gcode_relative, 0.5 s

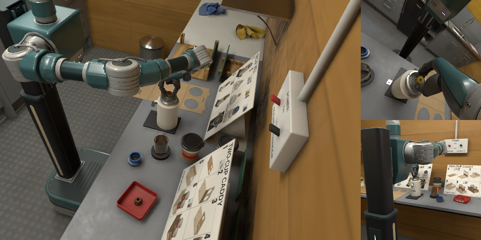R 489 77 189, -1 -2 -100, -100 6 0, 15, tips 15 32 124, 24 61 125, 7 63 125, -10 43 56, -22 42 51. Base. Camera 690 -745 912, -12 68 -72, 96 25 8

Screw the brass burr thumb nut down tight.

G91 G1 X-0.8 Y-0.1 Z-0.6 A-0.1 B-0.4 C-56.9 S0.4
